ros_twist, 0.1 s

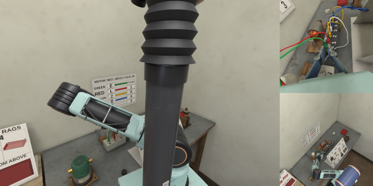R 546 -57 92, 42 -67 -61, -85 -53 0, 11. Base. Camera -214 242 671, 84 -43 -34, -45 -89 2

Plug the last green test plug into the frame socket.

twist: {linear: {x: 0.000, y: 0.009, z: -0.019}, angular: {x: 0.00, y: 0.00, z: 0.00}}
gripper: {position: 0.000}
cmd_vel: {linear: {x: 0.000, y: 0.000}, angular: {z: 0.00}}
